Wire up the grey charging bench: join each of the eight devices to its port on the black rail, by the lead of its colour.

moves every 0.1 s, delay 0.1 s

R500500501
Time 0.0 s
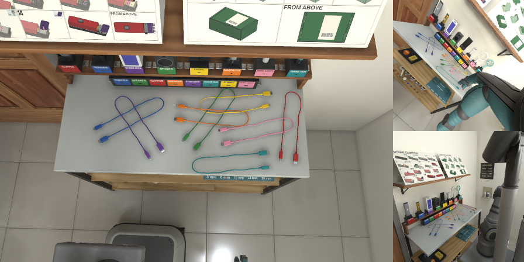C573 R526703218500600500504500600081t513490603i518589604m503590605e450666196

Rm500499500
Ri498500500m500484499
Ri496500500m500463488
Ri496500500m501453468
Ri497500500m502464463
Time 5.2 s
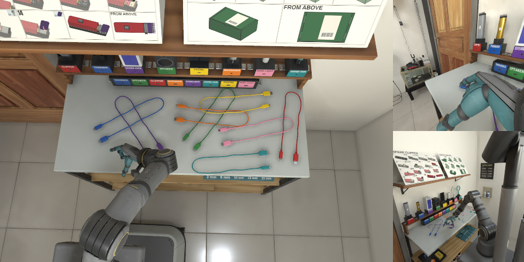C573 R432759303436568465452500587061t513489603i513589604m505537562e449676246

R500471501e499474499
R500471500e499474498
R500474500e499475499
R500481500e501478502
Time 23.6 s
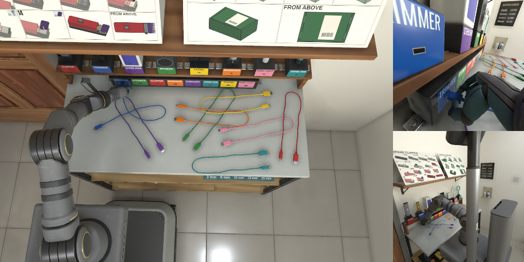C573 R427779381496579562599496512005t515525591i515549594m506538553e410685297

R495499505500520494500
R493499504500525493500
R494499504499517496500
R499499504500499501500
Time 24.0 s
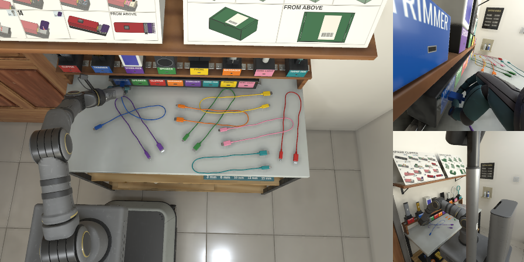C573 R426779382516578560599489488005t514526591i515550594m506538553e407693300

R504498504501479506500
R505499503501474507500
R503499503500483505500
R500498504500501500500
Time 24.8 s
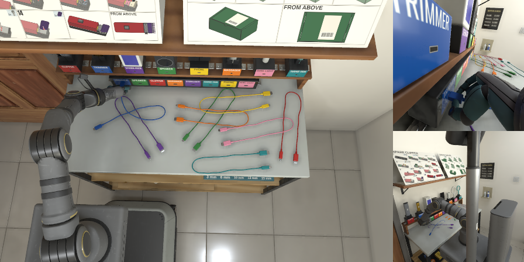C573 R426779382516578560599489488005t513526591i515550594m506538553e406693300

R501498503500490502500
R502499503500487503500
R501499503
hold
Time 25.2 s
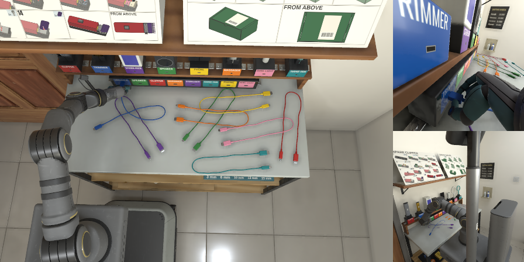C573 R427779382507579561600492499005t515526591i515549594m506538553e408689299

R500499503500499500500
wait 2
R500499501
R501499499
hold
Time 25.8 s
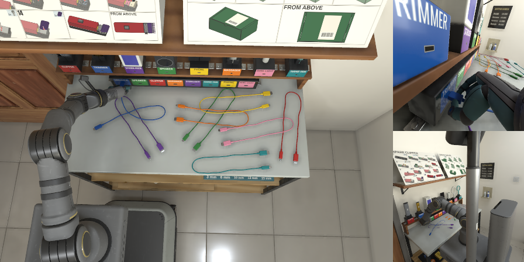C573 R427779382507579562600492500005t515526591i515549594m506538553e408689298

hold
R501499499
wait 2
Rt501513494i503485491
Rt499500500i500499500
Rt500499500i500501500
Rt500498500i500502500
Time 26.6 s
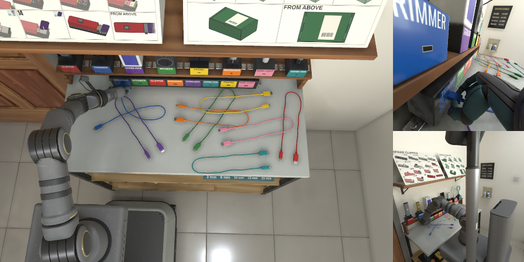C573 R427779382506579562600492500008t515524592i515551594m506538553e408688298

Rt500498499i500502499
Rt500497499i500502499
Rt499493499i499509498m500499503
Rt499493499i499510498m500499506
Rt499497500i499507499m500499506
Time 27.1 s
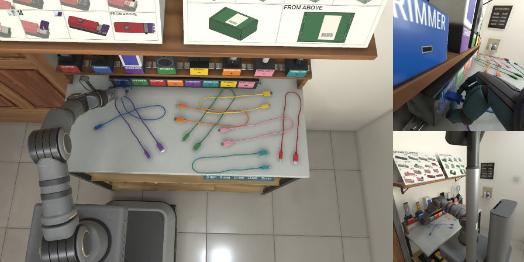C573 R427779382506579562600492500015t515519591i514556593m506537554e408688298

Rt499501500m500500505
R500495495m500500504
R499486486
R498477474
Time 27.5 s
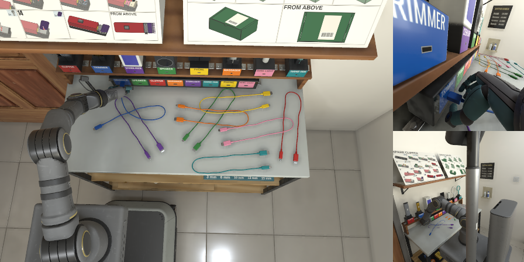C573 R427778381506579561600492500018t514518591i514561592m506536561e407686297

R497472462
R497474453
R495478448
R495484448
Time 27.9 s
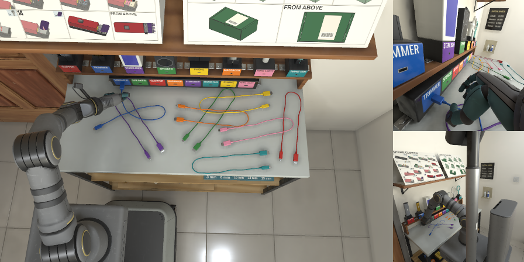C573 R425768366506578562600492500018t514518591i514561592m506536562e407670288

R495489453
R497493462
R498495472
R498497482
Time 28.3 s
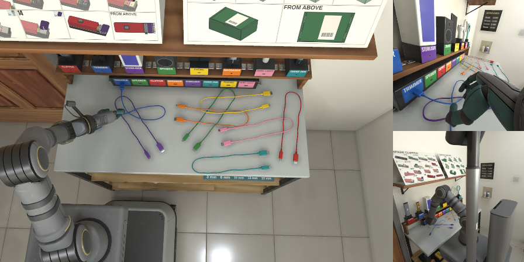C573 R424764349506578562600492500018t514518591i514561592m506536562e406663281

hold
R500500498
R501500500
hold
B500499500
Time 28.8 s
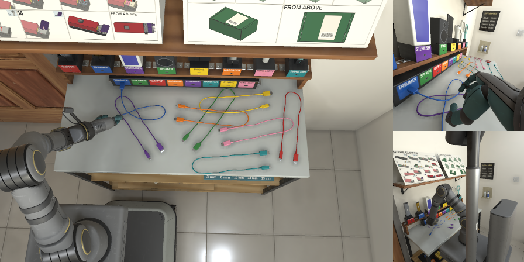C573 R423764346506579562600492500018t514518591i514561592m506536562e406662280

B501492500
B504479500
B506465500
B508453500
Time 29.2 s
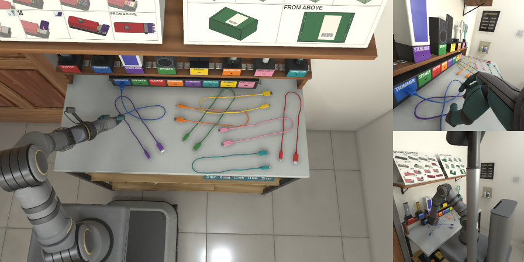C573 R429764347507579562600492500018t514518591i514561592m506536562e414662281

B509446500
B510442500
B510443500
B509448500
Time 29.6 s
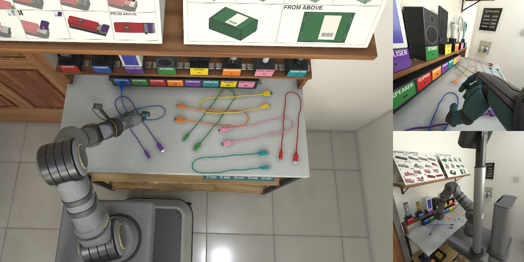C573 R453764350506579562600492500018t514518591i514561592m506536562e438662285

B508458500
B506470500
B503484500
hold
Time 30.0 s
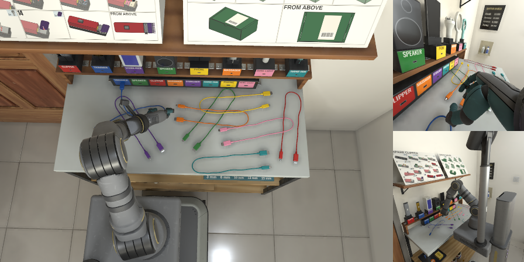C573 R470764353506579561600492500018t514518591i514561592m506536562e452662287

hold
hold
hold
R501500498
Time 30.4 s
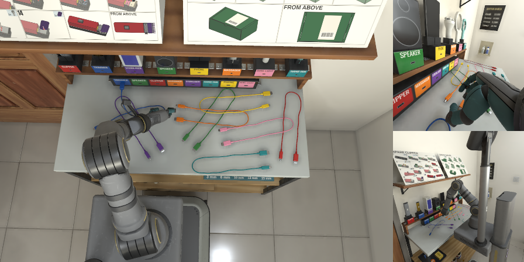C573 R470764353506579562600492500018t514518591i514561592m506536562e452662287

R497500486499500500500
R494500473497499499500
R494499471490498496500
R496499477481496492500
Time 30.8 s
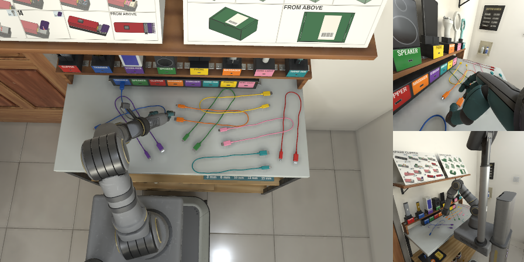C573 R468764346507580559600491501018t514518591i514561592m506536562e452659284

R497499484475494490500
R497500487473493490500
R497500488473493491500
R497501487472492492500
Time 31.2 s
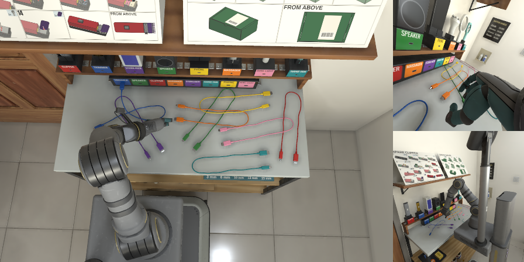C573 R467764339514593533597480513018t514518591i514561592m506536562e452658282

R498501488472492493500
R498502488472492493500
R497502489472492493500
R497503490472491493500
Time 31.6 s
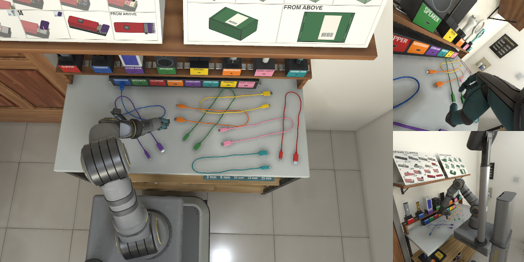C573 R466765333522597500593479531018t514518591i514561592m506536562e453660284

R498506490472492494500
R498508491472492494500
R498510492472493495500
R498511493472493495500
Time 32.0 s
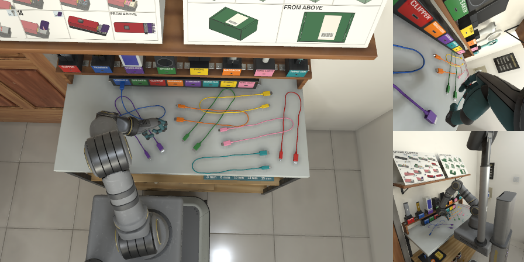C573 R465767328532589468587485547018t514518591i514561592m506536562e453665290

R499512494474494496500
R500513495478495498500
R500516495486497499500
R499517495493499500500
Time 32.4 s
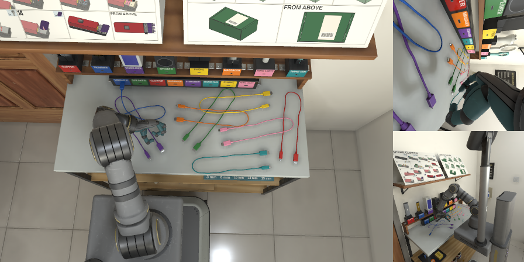C573 R465771325539573444583498556018t514518591i514561592m506536562e452673297

R499512496
hold
R501500499500500500500
R501499500
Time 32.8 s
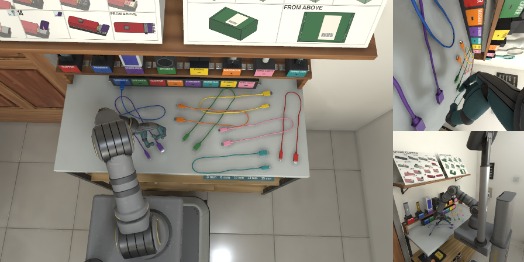C573 R465775324540571442583500556018t514518591i514561592m506536562e451675298

hold
R501504499
R502512496
R502519495
R502522495
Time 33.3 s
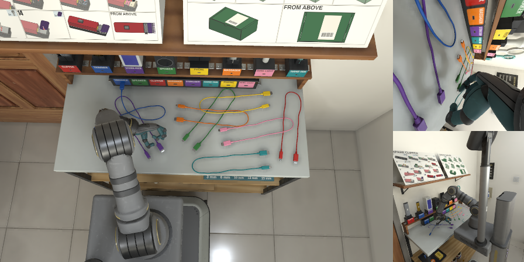C573 R465778323540571442583500556018t514518591i514561592m506536562e451677300

R501520497
R501516499
R501511500
hold
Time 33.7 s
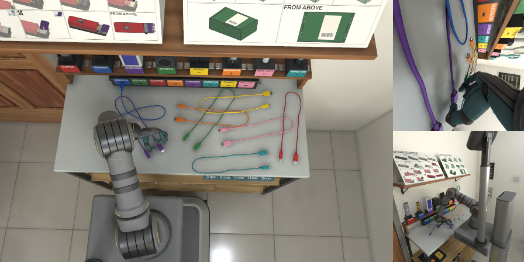C573 R465785322540571441583500556018t514518591i514561592m506536562e450682302

hold
Rt501500500i500499500
hold
Rt501502500i500497500
Rt502505500i501495500
hold
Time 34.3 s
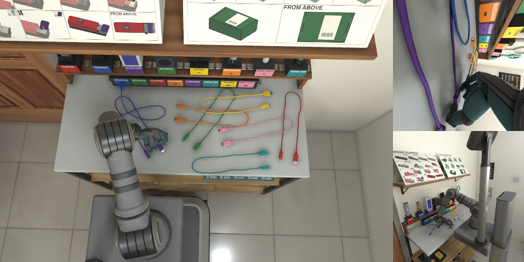C573 R466785322540571442583499556016t513520590i514560592m506536562e450682302

Rt501504500i500495500
Ri501495500
hold
Rt501502500i501495500
Rt501502500i501495500
Rt501503500
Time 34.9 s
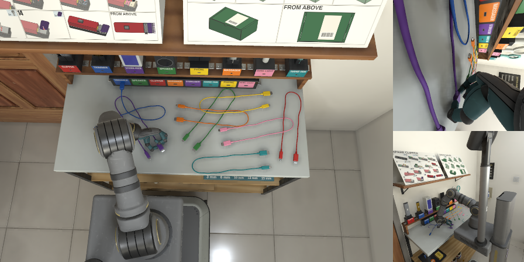C573 R466785322540571442583499556008t514524590i515554591m506536562e450682302

Rt501503500i501495500
Rt501499500i500499500
Rt501506497i501493496m500500499
Rt502514493i503486492m500500497
Rt503519490i504482489
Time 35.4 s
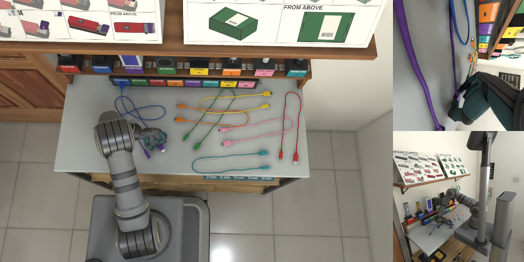C573 R466785322540571442583500556006t514526590i515552591m506536561e450682302

Rm500500497
Rt503519490i504481489m500500497
hold
Rt503519489m500500497
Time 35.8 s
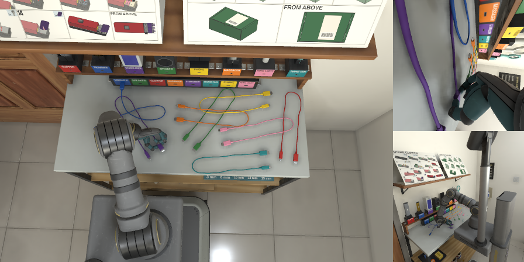C573 R465785322540571442583500556005t514526590i515552591m506537557e450682302

hold
hold
R500499499i504481488m500500498
R500486500
R501472501499497500500
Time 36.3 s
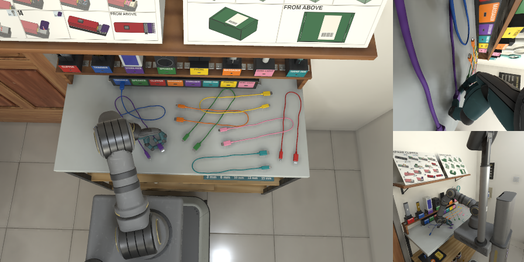C573 R465784322540571442583500556005t514526590i515552592m506537554e450681301

R503465504500490499500t502516491i503484490m500501499
R505466506500482498500t501511494i502488493m500501498
R506471509500477497500t501508496i501491495
R507474512500475496500m500501499
